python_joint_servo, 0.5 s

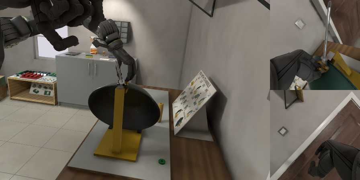R joints 84 63 -56 113 42 -65 50, 602 -278 509, 64 0 -77, 77 0 64, 11, tips 14 23 91, 14 56 92, 5 36 62, -8 34 55, -17 33 50. L joints 122 53 -122 106 83 -48 40, 565 216 316, 0 0 -100, -96 28 0, 13, tips 13 -26 104, 18 -52 106, 3 -52 105, -11 -53 102, -23 -54 92. Torso joints 784. Base. Camera 701 -532 538, -11 94 -33, 99 15 8
right.servo_j([1.470, 1.102, -0.971, 1.975, 0.731, -1.130, 0.875])
right.gripper.move(0.011)
right.move_thumb(0.014, 0.023, 0.091)
right.move_index(0.014, 0.056, 0.092)
right.move_middle(0.005, 0.036, 0.062)
right.move_ring(-0.008, 0.034, 0.055)
right.move_little(-0.017, 0.033, 0.050)
left.servo_j([2.123, 0.933, -2.133, 1.846, 1.447, -0.846, 0.699])
left.gripper.move(0.013)
left.move_thumb(0.013, -0.026, 0.104)
left.move_index(0.018, -0.052, 0.106)
left.move_middle(0.003, -0.052, 0.105)
left.move_ring(-0.011, -0.053, 0.102)
left.move_little(-0.023, -0.054, 0.092)
torso.move(0.784)
base.move(0.000, 0.000, 0.000)

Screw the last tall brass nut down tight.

right.servo_j([1.472, 1.101, -0.971, 1.974, 0.733, -1.131, 0.873])
right.move_index(0.015, 0.055, 0.092)
right.move_little(-0.018, 0.033, 0.050)
left.servo_j([2.186, 0.845, -2.184, 1.888, 1.304, -1.009, 1.188])
left.move_thumb(0.013, -0.027, 0.104)
left.move_index(0.018, -0.053, 0.106)
left.move_middle(0.003, -0.051, 0.105)
left.move_ring(-0.011, -0.052, 0.102)
